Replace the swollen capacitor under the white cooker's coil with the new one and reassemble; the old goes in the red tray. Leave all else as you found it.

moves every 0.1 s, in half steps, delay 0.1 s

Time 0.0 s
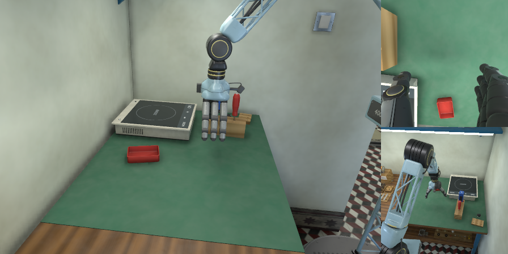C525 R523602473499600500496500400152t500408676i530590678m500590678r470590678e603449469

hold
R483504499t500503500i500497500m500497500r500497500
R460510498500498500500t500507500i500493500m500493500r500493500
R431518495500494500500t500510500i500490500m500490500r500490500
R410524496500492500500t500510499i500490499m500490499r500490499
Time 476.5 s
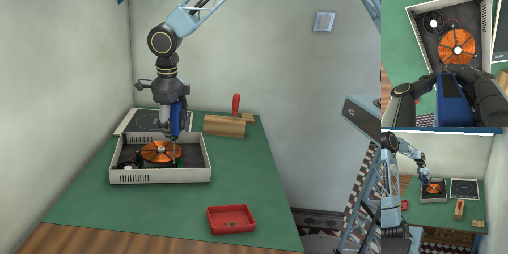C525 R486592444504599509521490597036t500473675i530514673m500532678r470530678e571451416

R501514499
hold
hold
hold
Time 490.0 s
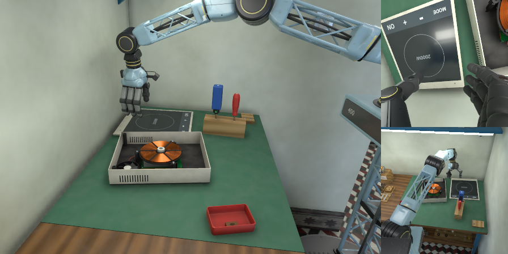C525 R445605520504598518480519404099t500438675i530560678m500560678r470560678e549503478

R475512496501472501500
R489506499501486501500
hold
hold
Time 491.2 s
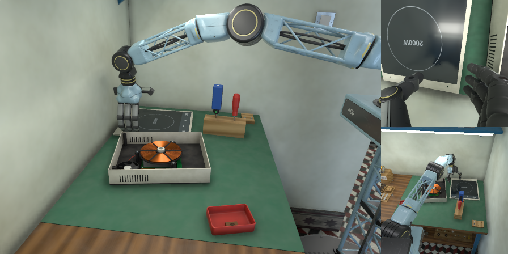C525 R440623520502598519493519402099t500438675i530560678m500560678r470560678e545519478

R496536501
R499520501
hold
hold
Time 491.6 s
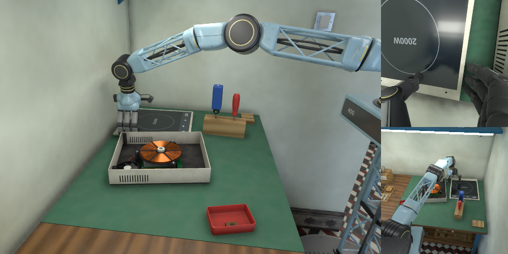C525 R439628520501598519493519402099t500438675i530560678m500560678r470560678e544523477

hold
R500502500
R500502500499500501500
R500504500
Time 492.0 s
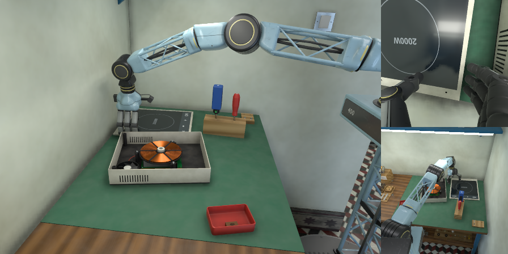C525 R439628520501598519493519402099t500438675i530560678m500560678r470560678e544523478

R500504500
R500506497
R500506497
R501506499
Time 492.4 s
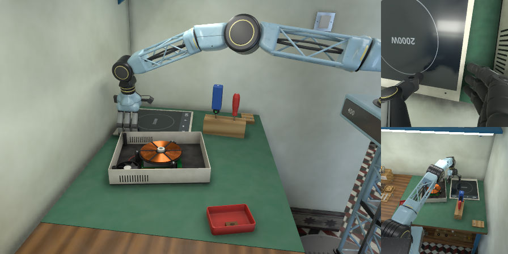C525 R439629520501598519493519402099t500438675i530560678m500560678r470560678e544524478

R500504500
R500504500
R500504500
R500500500
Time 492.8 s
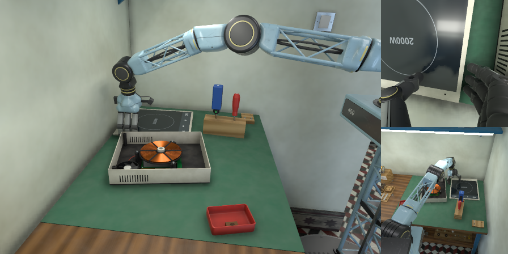C525 R439630520501598519493519402099t500438675i530560678m500560678r470560678e544524478

hold
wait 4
R503498506501502499500t500501500i500499500m500499500r500499500
R504496510504502499500t500504501m500498500r500498500
R505496512t500511500i500495500m500495500r500495500
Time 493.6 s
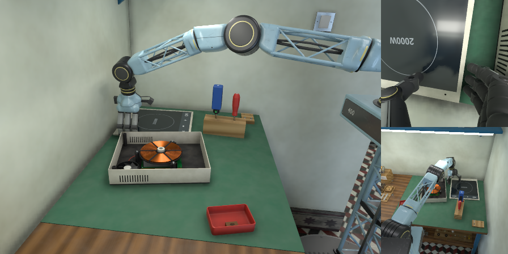C525 R440630521502598519492519402099t500438675i530560678m500560678r470560678e544524478

R505496512503500500500t500518500i500491500m500491500r500491500
R508500515503502500500t500525498i500486500m500486500r500486500
R508500517503502500500t500521498i500487500m500487500r500487500
R508498517t500492500i500498500m500498500r500498500
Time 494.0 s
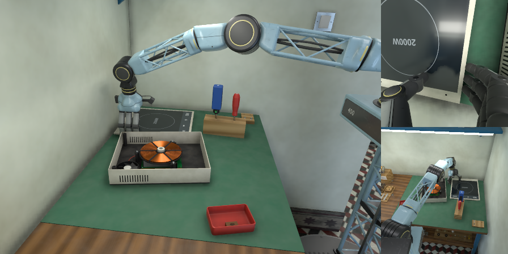C525 R441630523502598521492521403071t500458675i530552678m500552678r470552678e545523478

R506498516503500500500t500489501i500497500m500497500r500497500
R508500515504500499500t500486501i500500499m500501500r500501500
R508500515t500496500i500496500m500496500r500496500
R508500517504502499500i500495500
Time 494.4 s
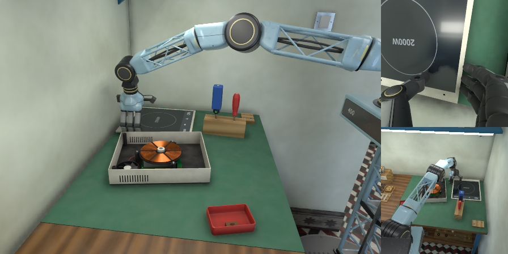C525 R442630526502597523491523403077t500450676i530551678m500551678r470550678e545522479

R509500519t500502500i500499500m500499500r500499500
R508500515t500503500i500499500m500499500r500499500
R508500517503500500500t500510499i500496500m500495500r500495500
R508502517504500499500t500519497i500490499m500490499r500490499
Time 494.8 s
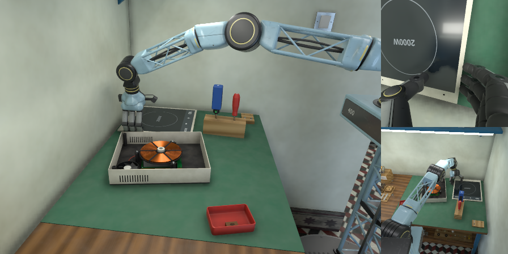C525 R443630529502597525490525404076t500451676i530550678m500550678r470550678e546521480

R508502517504502499500t500521496i500488499m500488499r500488499
R508500517t500520495i500487498m500487498r500488498
R506498516503500500500t500492502i500496500m500496500r500497500
R505498512503500500500i500498501m500499501r500499501
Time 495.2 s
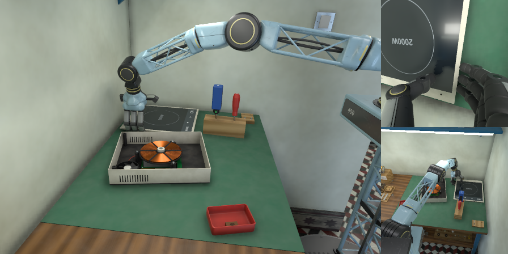C525 R445630532503596527490527404044t500473672i530540677m500540677r470539677e546521480

Rr500501502
R501500501i500499501m500500501r500501501
hold
hold
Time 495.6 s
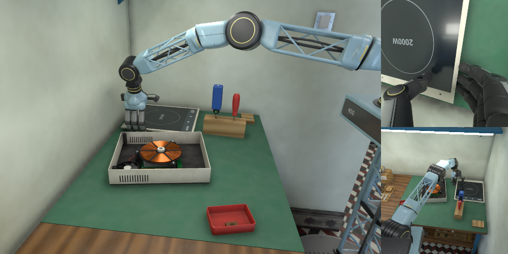C525 R445630533503596527490528404059t500458676i530541678m500541678r470541678e546521480

hold
R500500503
R501502507
R502502509
R502500509
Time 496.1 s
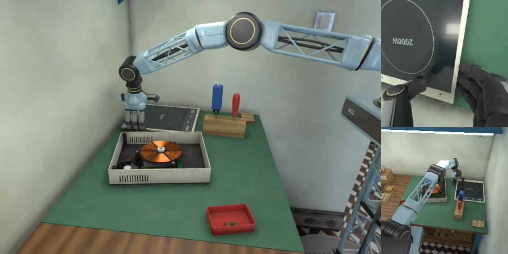C525 R445630534503596527490528404060t500458676i530541678m500541679r470541678e546522481

R502500509m500500499
R502500509
R502500509
R502500509i500498499
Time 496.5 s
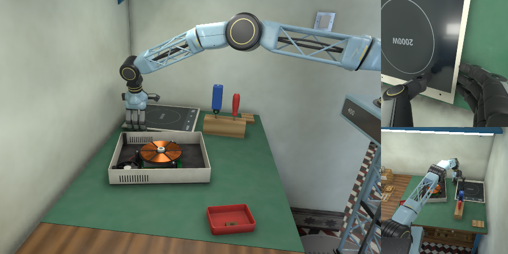C525 R446630535503596527489528404060t500458676i530542679m500541678r470541678e546522482

R502500509i500497499m500499500
R501500507
R501500507
R502500509m500498500
